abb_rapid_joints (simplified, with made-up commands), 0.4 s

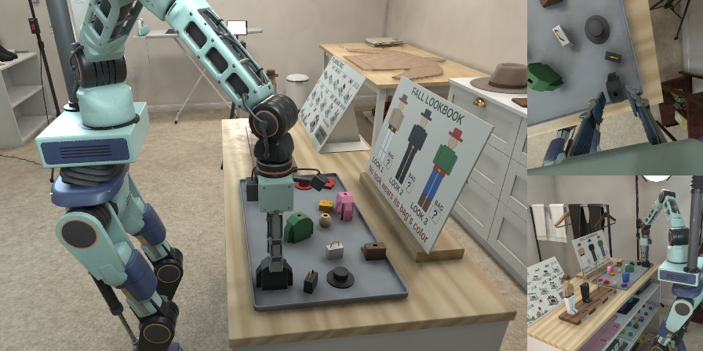R joints 61 50 20 90 -22 44 -28, 405 -398 88, 0 1 -100, -5 -100 -1, 46. Torso joints 419. Base. Camera 319 -1039 586, 9 89 -45, 99 -11 -2
MoveAbsJ [60.6,50.0,19.9,90.4,-21.8,43.7,-28.4], v10, fine, tool0;
g_MoveTo 46.4;
Set_torso [418.7];
Set_base [0.0,0.0,0.0];

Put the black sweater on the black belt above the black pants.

MoveAbsJ [60.3,51.7,19.2,90.8,-22.3,41.2,-28.2], v50, fine, tool0;
g_MoveTo 22.4;
